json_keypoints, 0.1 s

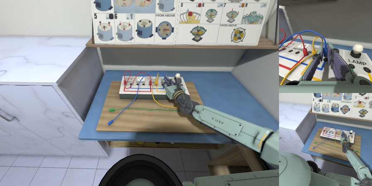R 770 -145 912, 94 31 -14, 31 -95 -1, 12. Base. Camera 236 2 1348, 70 2 -72, 2 -100 0
{"arm": {"points": [657.2, -182.5, 928.2, 765.2, -130.2, 912.1, 775.0, -160.2, 911.8]}, "base": [0.0, 0.0, 0.000]}

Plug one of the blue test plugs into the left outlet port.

{"arm": {"points": [658.3, -183.4, 924.1, 768.0, -136.7, 907.0, 774.2, -155.7, 906.8]}}
